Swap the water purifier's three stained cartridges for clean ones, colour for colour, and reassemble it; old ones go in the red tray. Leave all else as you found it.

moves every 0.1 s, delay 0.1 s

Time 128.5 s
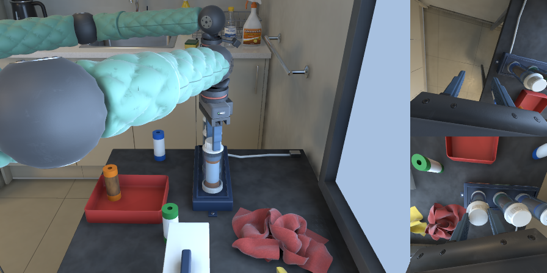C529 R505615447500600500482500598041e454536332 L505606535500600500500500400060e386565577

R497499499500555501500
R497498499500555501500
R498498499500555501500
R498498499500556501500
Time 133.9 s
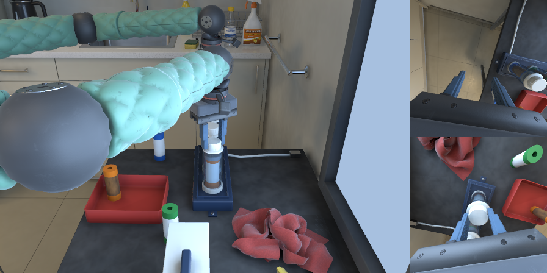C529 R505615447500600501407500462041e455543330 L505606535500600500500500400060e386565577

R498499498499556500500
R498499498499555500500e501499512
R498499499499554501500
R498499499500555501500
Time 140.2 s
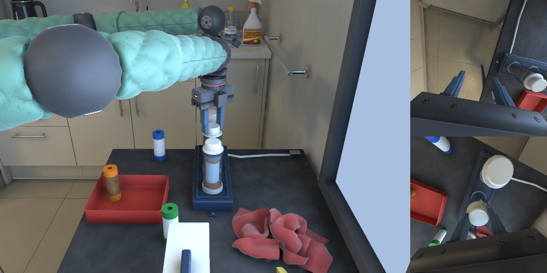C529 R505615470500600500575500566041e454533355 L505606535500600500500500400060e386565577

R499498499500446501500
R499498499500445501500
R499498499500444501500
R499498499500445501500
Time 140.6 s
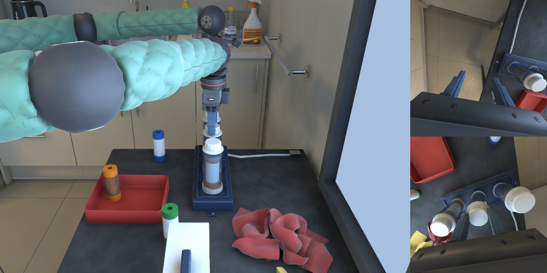C529 R505615470500600500501500600041e455538354 L505606535500600500500500400060e386565577

R499498499500445500500e501513509
R499498499500444500500
R499498499500445500500
R499498499500446500500
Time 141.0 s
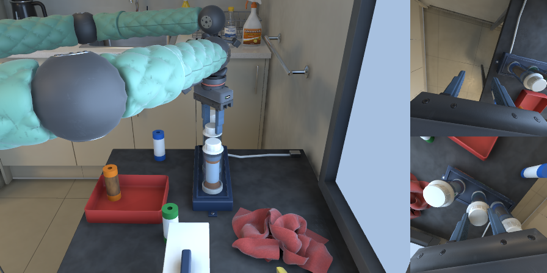C529 R505615470500600500427500568041e455541353 L505606535500600500500500400060e386565577

R499498499500445501500
R499498499500444501500
R499498499500444500500
R499498499500445501500
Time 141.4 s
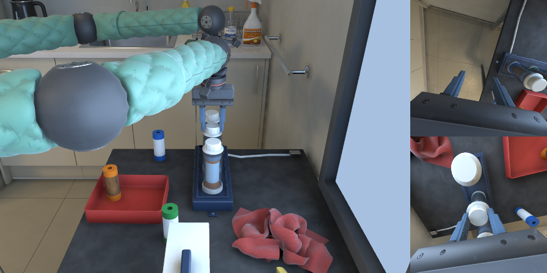C529 R505615470500600500400500491041e456544353 L505606535500600500500500400060e386565577

R499498499500445501500e500511510
R499498499500445501500
R499498499500445501500
R499498499500446501500
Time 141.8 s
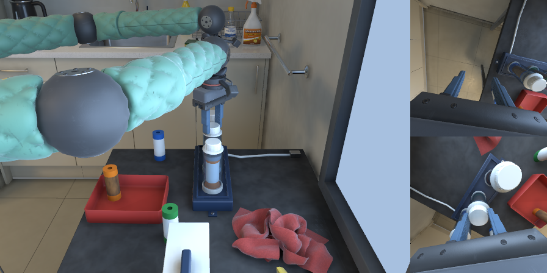C529 R505615470500600500440500420041e456546352 L505606535500600500500500400060e386564577

R499498499500446501500
R499498499500445501500
R499498499500445500500
R499498499500444500500
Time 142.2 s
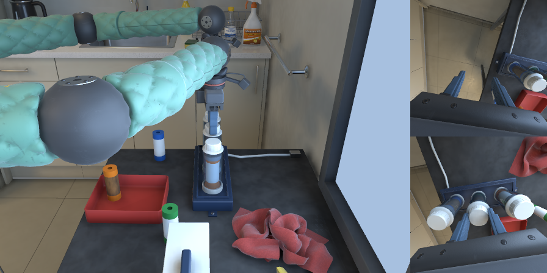C529 R505615470500600500518500402041e456549352 L505606535500600500500500400060e386564577

R499498499500449500510e499505510
R499499499500469500509
R499499499500488500500
hold
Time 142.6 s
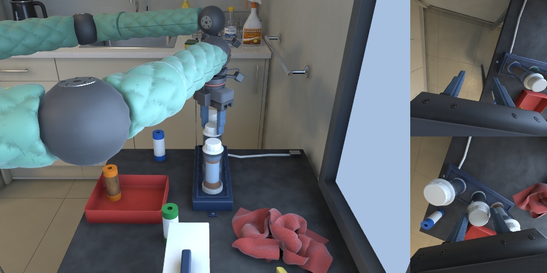C529 R505615470500600500570500429050e456549352 L505606535500600500500500400060e386565577

R499498499500504500500
R499498499500524500500
R499498499500544500500
R499498499500553500500
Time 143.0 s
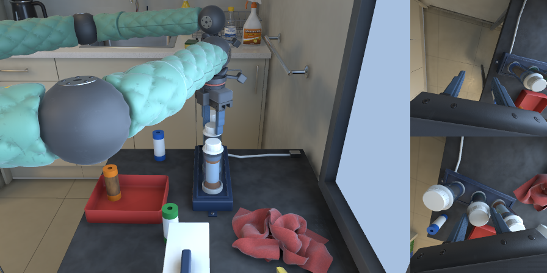C529 R505615470499600500551500414050e456549352 L505606535500600500500500400060e386565577

R499498499500555500500
R499498499500555500500
R499498499500554499500
R498498498500555499500
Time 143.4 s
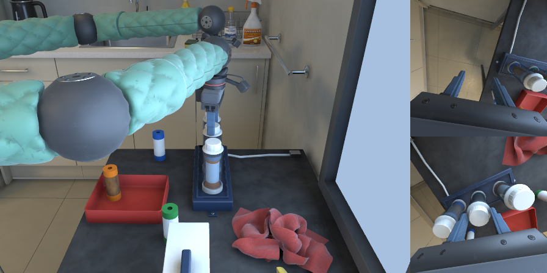C529 R505615470499600500471500404050e456548352 L505606535500600500500500400060e386565577

R498498498500554500500
R499499499500556500500e499499511
R499499499500556500500
R499498499500556500500
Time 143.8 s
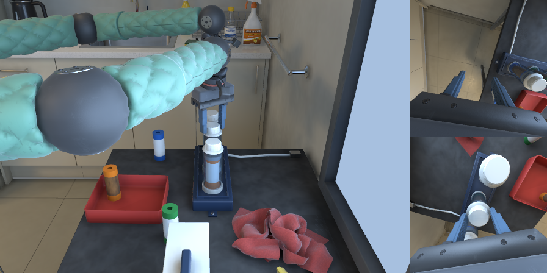C529 R505615470500600500410500457050e456545352 L505606535500600500500500400060e386565577

R499498499500554500500
R499497499500555500500
R499498499500556500500
R499498499500554500500
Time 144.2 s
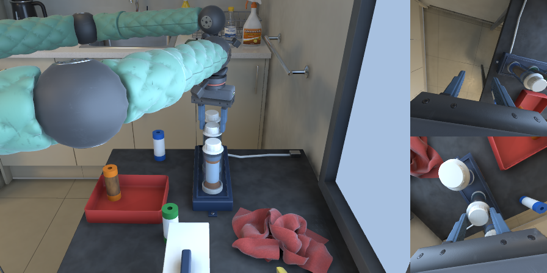C529 R505615470499600500407499538050e456543353 L505606535500600500500500400060e386565577

R499498499500555499500
R499499498500555499500e499498511
R499499498500555500500
R499497499500555500500
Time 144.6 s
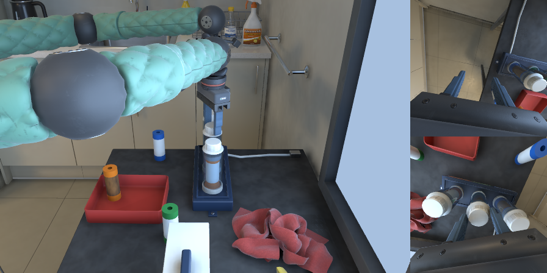C529 R505615470500600500466500594050e455540353 L505606535500600500500500400060e386565577

R499498499500555500500
R498498499500555500500
R499498499500552500500
R499498499500532500500
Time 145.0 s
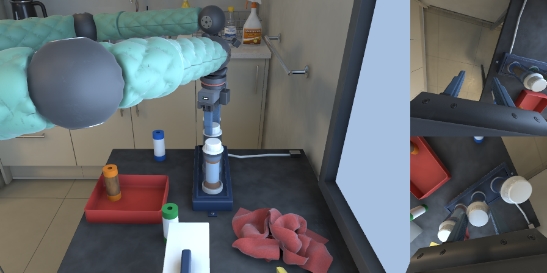C529 R505615470500600500546500589050e455537354 L505606535500600500500500400060e386565577

R499498498500511500500
hold
R499498499500500500460
R499498499500499500460
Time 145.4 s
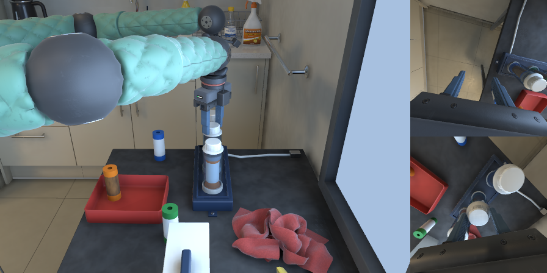C529 R505615470500600500562500578050e454536354 L505606535500600500500500400060e386565577

R499498499500499500460
R499498499500500500490
R499498499500500500490
R499498499500500500490
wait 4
R499498499500477500500e500508509
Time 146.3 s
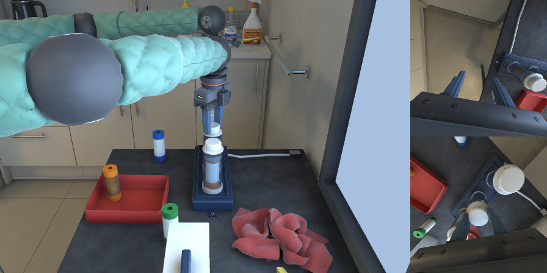C529 R505615470500600500562500579041e454536354 L505606535500600500500500400060e386565577

R499498499500454500500
R499498499500445500500
R499498499500445500500
R499498499501445500500
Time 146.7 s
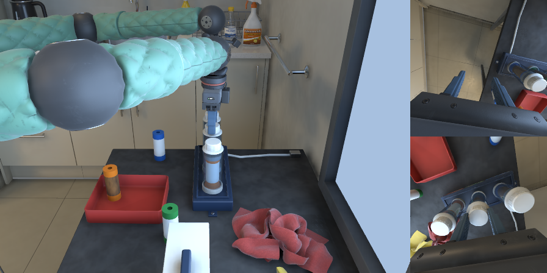C529 R505615470500600500501500600041e455537354 L505606535500600500500500400060e386565577

R499498499501445500500
R499498499500446500500
R499498499500444500500
R499498499501446501500
